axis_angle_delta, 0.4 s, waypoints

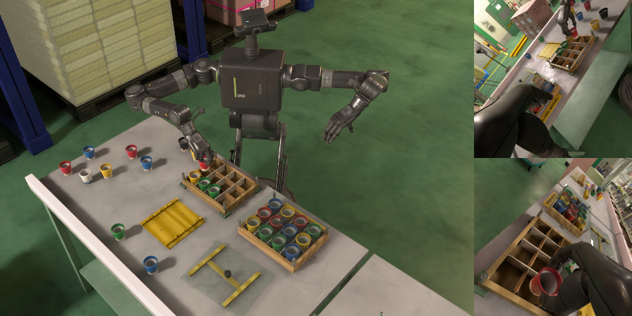R 404 -149 962, 0 0 -100, 56 83 0, 40, tips 15 19 124, 24 74 125, 7 74 125, -10 41 61, -22 40 55. L 352 399 1118, 0 0 -100, -50 87 0, 96, tips 15 12 123, 21 -106 124, 4 -106 125, -13 -107 122, -28 -104 102. Base. Camera 1808 300 2265, -73 -16 -66, -18 98 -4

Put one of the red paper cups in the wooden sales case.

right position: -0.1 0.0 -3.6; rotation: -0.36 -0.93 0.00 0.5; gripper: 2.6; thumb: 0.0 0.5 -0.1; index: -0.1 -0.2 0.0; middle: 0.0 -0.2 -0.1; ring: 0.0 0.0 0.0; little: 0.0 0.0 0.0
left position: 0.0 0.0 0.0
base: 0.0 0.0 0.0
